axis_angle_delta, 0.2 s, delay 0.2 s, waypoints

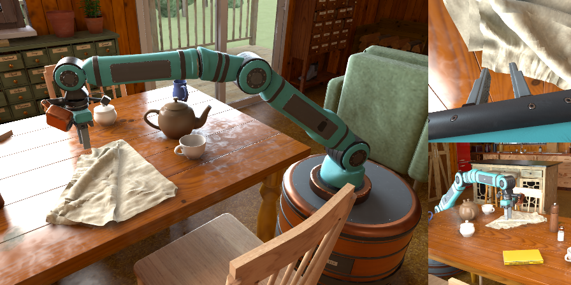R 1079 -61 829, 2 0 -100, -31 95 -1, 32. Camera 979 909 1331, -29 -82 -49, -94 33 0

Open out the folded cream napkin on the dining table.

position: 1.0 0.5 -0.8; rotation: 0.03 -0.07 -1.00 9.8
